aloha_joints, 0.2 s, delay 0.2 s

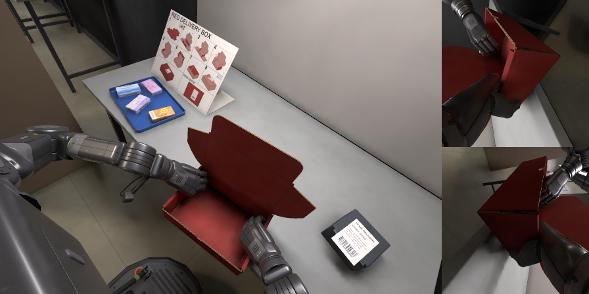R joints 39 59 -65 129 38 -37 -34, 400 -118 24, 68 3 -73, -5 100 0, 4, tips 14 36 123, 20 55 122, 4 56 125, -12 57 121, -27 57 109. L joints 26 48 -47 138 30 -68 -24, 371 133 36, 56 21 -80, -20 97 11, 4, tips 15 -42 122, 21 -61 124, 4 -61 125, -13 -61 121, -27 -62 109. Torso joints 298. Base. Camera 148 -109 635, 51 36 -78, 68 -73 11
[0.459, 0.846, -0.827, 2.402, 0.524, -1.193, -0.427, 0.04, 0.015, -0.042, 0.122, 0.021, -0.061, 0.124, 0.004, -0.061, 0.125, -0.013, -0.061, 0.121, -0.027, -0.062, 0.109, 0.675, 1.026, -1.126, 2.249, 0.656, -0.639, -0.587, 0.04, 0.014, 0.036, 0.123, 0.020, 0.055, 0.122, 0.004, 0.056, 0.125, -0.012, 0.057, 0.121, -0.027, 0.057, 0.109, 0.298, 0.000, 0.000, 0.000]

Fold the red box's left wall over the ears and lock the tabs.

[0.348, 0.917, -0.815, 2.418, 0.408, -0.982, -0.455, 0.00, 0.017, -0.051, 0.119, 0.021, -0.060, 0.123, 0.005, -0.053, 0.122, -0.012, -0.060, 0.120, -0.027, -0.063, 0.109, 0.647, 1.021, -1.118, 2.244, 0.611, -0.622, -0.570, 0.00, 0.021, 0.073, 0.104, 0.021, 0.045, 0.117, 0.005, 0.045, 0.119, -0.012, 0.051, 0.118, -0.027, 0.055, 0.109, 0.298, 0.000, 0.000, 0.000]
